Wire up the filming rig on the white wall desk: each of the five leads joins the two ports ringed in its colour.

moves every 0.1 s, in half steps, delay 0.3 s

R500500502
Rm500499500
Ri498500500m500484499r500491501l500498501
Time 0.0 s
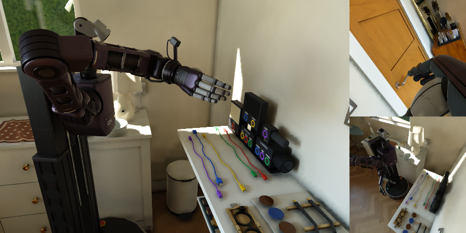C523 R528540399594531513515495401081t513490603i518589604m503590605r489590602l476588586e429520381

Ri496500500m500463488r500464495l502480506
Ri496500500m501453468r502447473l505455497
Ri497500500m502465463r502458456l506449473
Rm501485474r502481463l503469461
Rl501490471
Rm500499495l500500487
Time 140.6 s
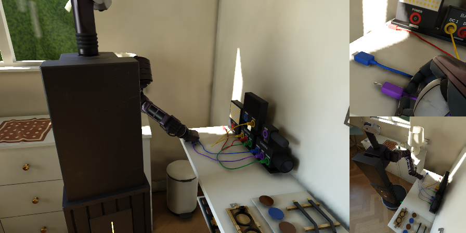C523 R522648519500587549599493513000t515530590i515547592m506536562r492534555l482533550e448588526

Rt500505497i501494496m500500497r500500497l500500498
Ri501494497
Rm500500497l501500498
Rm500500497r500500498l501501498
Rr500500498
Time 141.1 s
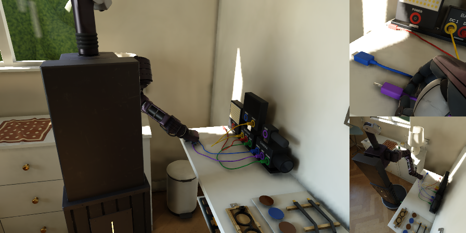C523 R522648519500587549599493513000t516530590i516545592m506536561r492534554l482533549e448588526

Rm500500497r500500498l500500498
R497498500
R497484500m500500497r500500498l500500498
R496466498500502500500
R493450490500516500500t500503499i501496498m500501499r500501498l500501499
R491448482500530500500t499502500i500497499m500501501e489440528
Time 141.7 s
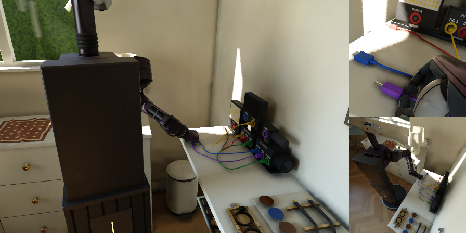C523 R522648519500587549599493513000t516530590i516545592m506536555r492534550l482533545e448588526

R489452468500540500500m500500502r500501501l500501501
R490460460500542500500
R491468452500544500500i501497498m500500502
R496476448500544500500
R499480446500544500500e496474508
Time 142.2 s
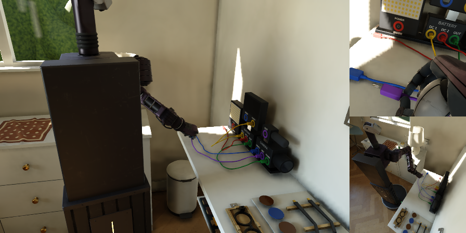C523 R521638515509587548600493494000t515530591i516545592m506537555r492535549l482534544e446578531

R504482445500544500500e495484504
R506482445500544500500e498486504
R508482444500544500500e510484507
R512484446500544500500e525478514
R515484446500544500500e536474518
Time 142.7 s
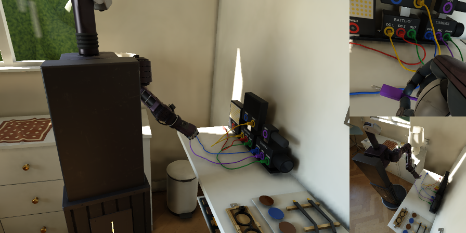C523 R521632503525587542591494460000t514530591i516545592m506537557r492535550l482534545e444571533

R519484448500544500500
R520484450498544501500
R523482450498546501500
R526482451498544501500
R528482454500544500500
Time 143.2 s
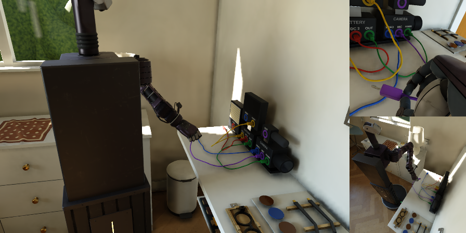C523 R525629490538587531572494431000t514530591i516545592m506537557r492535550l482534545e450566536

R531482454500544500500
R532482459500544500500
R536482461500544500500
R538480464500544500500
R544480465500542500500
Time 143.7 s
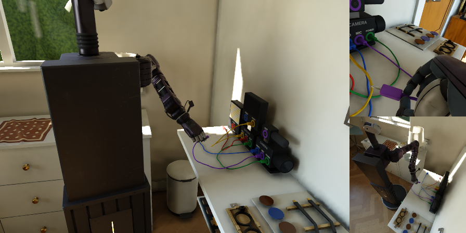C523 R533624478546588514540494408000t514530591i516545592m506537557r492535550l482534545e472553540

R560474460500530500500
R582468456500516500500
R600464457
R608466467
R610472480499500498500
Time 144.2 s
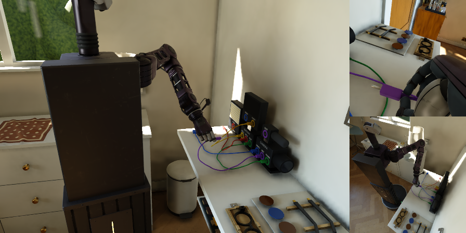C523 R543620470548588501513494401000t514530591i516545592m506537557r492535550l482534545e488543537

R607476492t500504498i500496498
R597484502t501505498
R582490509i501495498m500500499r499500499
R562494509t501506497i501495497m500500498l500500499
R543496508r500501498
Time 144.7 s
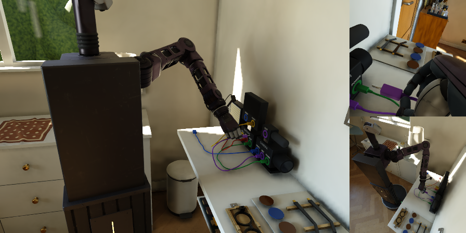C523 R569613464547588500512494401000t514530591i516544592m506537557r492535550l482534545e509535527

R524498505t500504498i500496498m500500498
Rt500503499i500497499m499500500r500500501
Rm499500501l500500501
Ri501497498m500500502r500499502
Rm500500502
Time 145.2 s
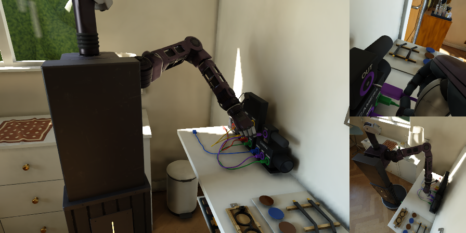C523 R581613466548588500512494401000t514530591i516544592m506537554r492536548l482534544e516533521

hold
hold
R500498500
R503498500
R506498501
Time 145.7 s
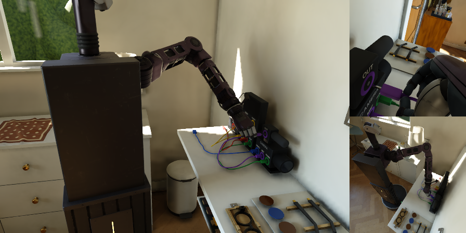C523 R581613466548588500512494401000t514530591i516544592m505537557r492535550l482534545e516533521

R506498501
R506498501
R507498502
R507498502
R507498502
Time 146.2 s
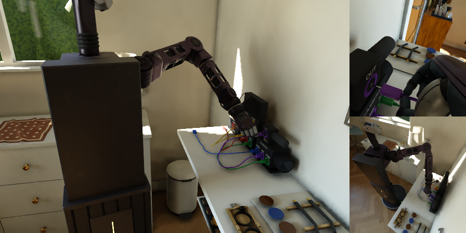C523 R582612466548588500512494401000t514530591i516544592m505537557r492535550l482534545e516533520

hold
hold
Rt501504498i500496498
Rt501505498i500495498m500500499
Rr500500499
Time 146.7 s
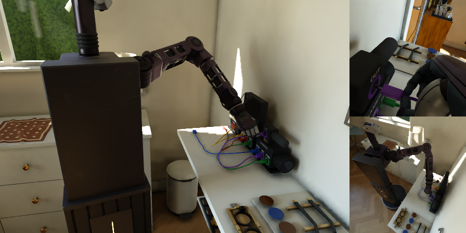C523 R583612466548588500512494401000t514530591i516545592m505537557r492535550l482534545e517533520

R503500500t501506497i501494497m500500498r500501498l500500499
R507500502m500500498l500500498
R511500502m500500498r500501498
R514500505m500501498
R515500504
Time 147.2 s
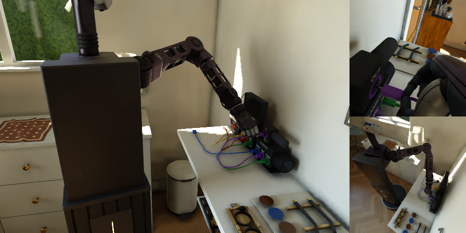C523 R583612466548588500512494401000t514530591i516544592m505537555r492535549l482534544e517533520

R515498504
R516498505502498499500
R520500507
R523502510
R526502511
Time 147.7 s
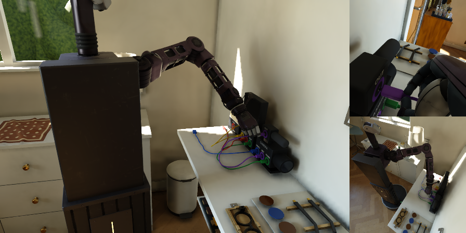C523 R585612466548588500512494401000t513530591i516545592m505538553r492536548l481534543e519533518

R530502513
R534502512
hold
R534502512
R528504511
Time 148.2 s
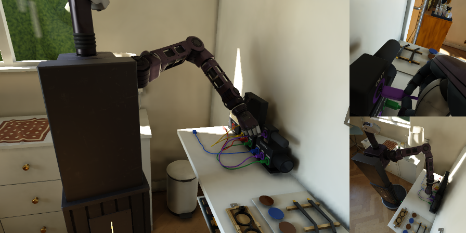C523 R585612466548588500511494401000t513531590i516545591m505538553r492536548l481534543e519533518

R517504510
R508502507
R501502504
R497502502
hold
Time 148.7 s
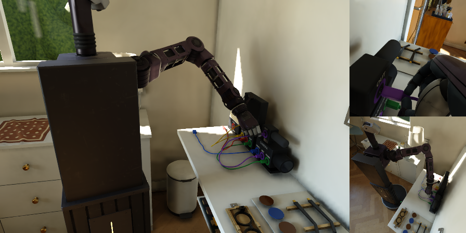C523 R586612466548588500512494401000t513530591i516545591m505538553r492536548l481534543e519533518

hold
hold
R507498502500498500500
R512498503500494500500
R515498504500492500500
R514500505500492500500
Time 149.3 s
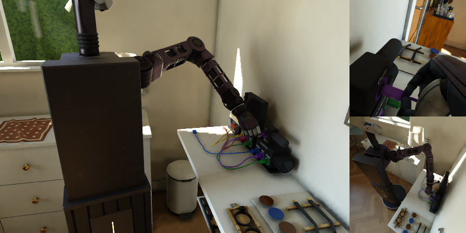C523 R586613467548588501512494401000t513530591i516545592m505538553r492536548l481534543e518533519

R512502506500498500500
R511502504502504499500
R509502506502508499500
R509500506502510499500
R509500506500510500500
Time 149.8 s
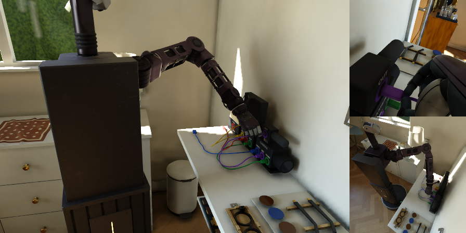C523 R586612467548588502515494401000t513530591i516545592m505538553r492536548l481534543e519533518

R510500503500508500500
R510500503500502500500
R510500503502496499500
R514500505502492499500
R518500504500492500500
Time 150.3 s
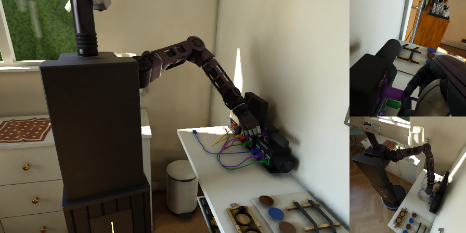C523 R586612467548588498508494400000t513530591i516545592m505538553r492536548l481534543e519533518

R522500506500494500500
R525500506
R529500508
R533500508
hold
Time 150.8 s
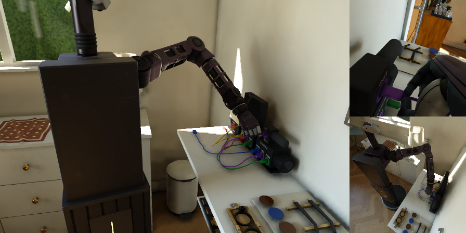C523 R586612467547588500511494401000t513530591i516545592m505538553r492536548l481534543e520533517

R530500507
R519500506
R508500504
R501500502
R496500501
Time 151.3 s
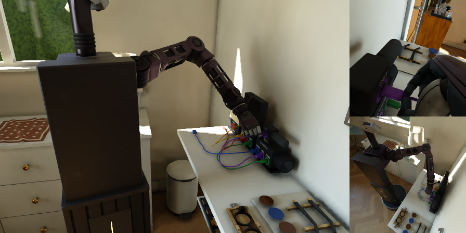C523 R586612467547588500511494401000t513530591i516545592m505538553r492536548l481534543e520533517

hold
hold
hold
R497500500
Ri501495497
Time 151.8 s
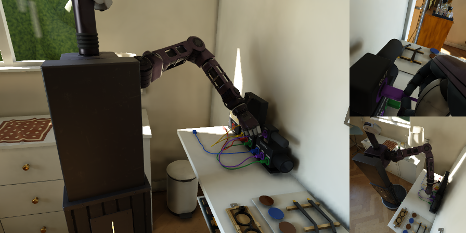C523 R586612467548588501512494401000t513530591i516544592m505538553r492536548l481534543e519533518

R494498499t501503498i500500498m500500502r500499502l501500502
R489490498t501499499i499505499m500499505r500499503l501499503
R480474497t501497500i499507500m500499505r500499505l500499504
R462462503t500496500i499507501r500499503l500499503
R439460516i499503501m500500502
R424468532500492500500t500499500i500501500m500500502r500500502l500500501
R420486547500478500500m500500504l500500501
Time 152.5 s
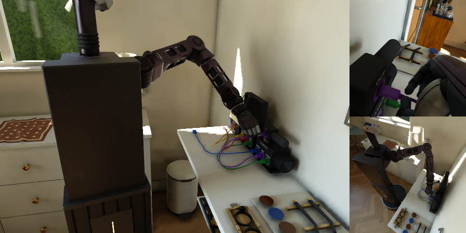C523 R584610467548588501512494401002t515529590i515550591m505537557r492535552l482533547e516529520

R428502557500466500500m500500502l500500501
R433514560500458500500m500500502r500500501l500500501
R440518563500456500500l500500501
R442520563500456500500m500500501r500499501e426540538
R445522564500456500500m500500501r500499501l501500501e427542532
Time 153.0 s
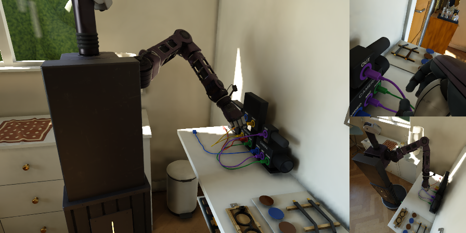C523 R569605475548588506523494403005t514527590i515552592m505537561r492535554l482533548e503527528

R446524565500456500500e429544526
R449528568500454500500e431544522
R452528569500456500500e430544517
R453530568500456500500
R453530568503456500500
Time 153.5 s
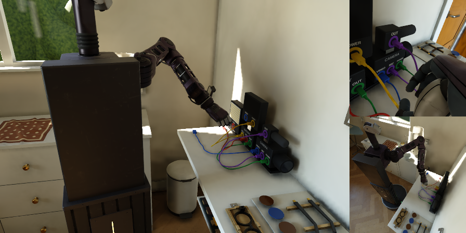C523 R556611490543588522556494417005t514527590i515552592m505537562r492534555l482533550e484536538

R454530569503454500500
R456532568500454500500
R457534570500454500500
R459534568500456500500
R459536568502456499500e456542491
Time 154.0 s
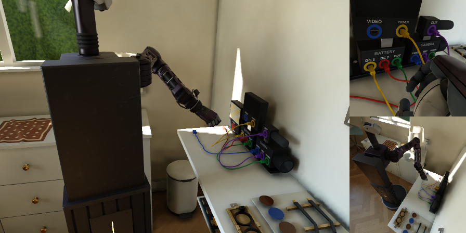C523 R545618507532587536581494442005t514527590i515552592m505537562r492534555l482533550e468548540

R460538570500456500500e459542488
R460540567500456500500e465544486
R465542564500456500500e470546487
R471542554502460499500
R478540541503468500500
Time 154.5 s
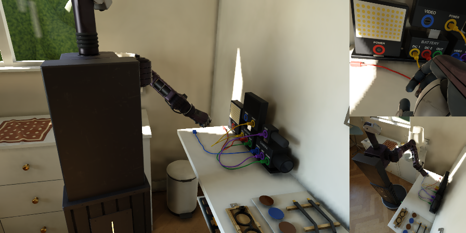C523 R534627526516588546597494478005t514527590i515552592m505537562r492534555l482533550e453560538

R485530524501478502500
R493516510
R498504501500496500500
hold
R499498498
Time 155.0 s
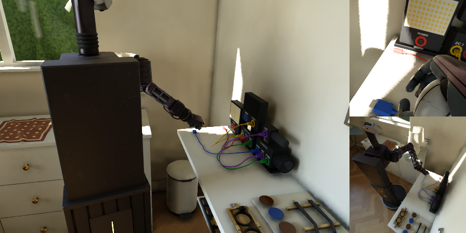C523 R528636536503587548600494504005t514527590i515552592m505537562r492534555l482533550e450569535

R499500498
R500516500502498499500
R501536502502496499500
R502550503
R501550504500496500500e508536487
R499540506e507526490
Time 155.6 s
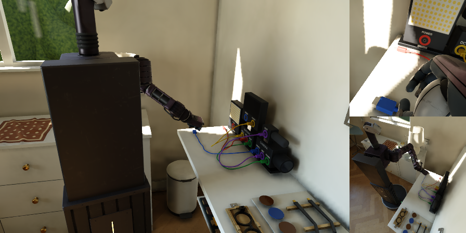C523 R528638536503587549600494506005t514527590i515552592m505537562r492534555l482533550e451572534

R500528503e505518494
R498516501e502512496
hold
hold
hold
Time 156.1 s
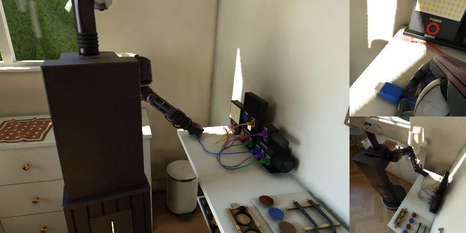C523 R529648538502587549599494508005t515527590i515552592m505537562r492534555l482533550e452579532

Rt499503501i500495500
hold
Rt500503501i501495500
Rt500503501i501495500
Ri501495500
Rt499500500i500498499
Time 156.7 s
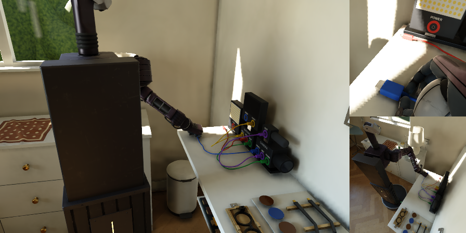C523 R529648538501587549599494508000t515530590i515548592m505537562r492534555l482533550e452579532

Rt500504498i501495497m500500498r500500499l500500499
Rt500505497i501494496m500500497r500500497l500500498
hold
Rm500500497l501500498
Rr500500498l501500498
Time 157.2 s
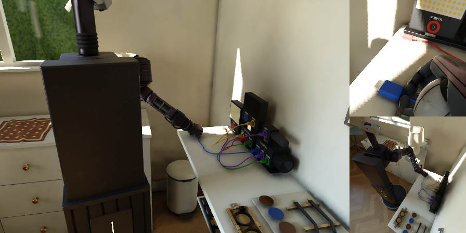C523 R529648538501587549599494508000t515531590i516545592m505537561r492534555l482533549e452579532

Rm500500497r500500498
hold
Rm500500497r500500498l500500498
R497484500
R493468498
R488454494500512500500t500504499i501495498m500501498r499501498l500501499
R482452489501528502500t499502500i500497499m500501499r499501499
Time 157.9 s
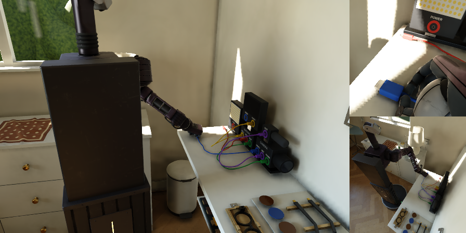C523 R529648538501587549599494508000t516531590i516545592m505537556r492533551l483533546e452579532

R475456484501540502500m500500501r499502500l500501500e468426517
R472462479501544502500t500503499m500499502r500501501l500500501
R471468472501544502500m500499503
R475472466502544503500
R480474460502544503500
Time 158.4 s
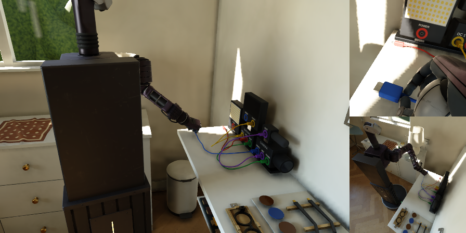C523 R526639536508587549600494494000t514530591i516545592m505538554r491534549l482534544e447569535

R484476459501544504500
R489478456500544503500
R496478455500544503500
R504478455501544502500
R509478458501544502500
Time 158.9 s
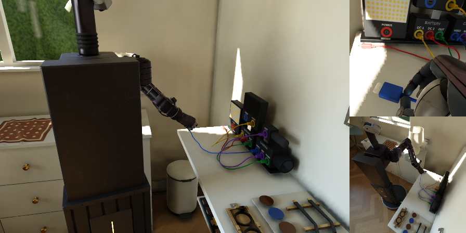C523 R521633528523587545591497460000t514530591i516545592m506536557r492535550l482534545e441556536

R516478461501546502500
R521478464502546503500
R526478468502544503500
R530478470502544503500
R532478473500544503500
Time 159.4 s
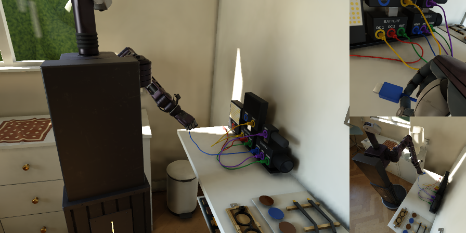C523 R523628518535587535571499430000t514530591i516545592m506536557r492535550l482534545e444546537

R535478476501544502500
R537478480501544502500
R538478481501544502500
R545478484501540502500
R555476484501536502500
